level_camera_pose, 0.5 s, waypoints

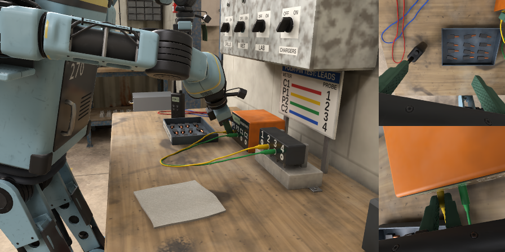R 135 323 1059, 35 85 39, 20 34 -92, 11. L -15 82 1261, 0 100 0, -3 0 -100, 110. Base. Camera 363, 0 28 96, 100 0 0
R534581515535585539520534408011 L496521565500600500497500400110 B500500500

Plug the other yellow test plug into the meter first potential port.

R534581515536585539520534408022 L497521566500600500497500400110
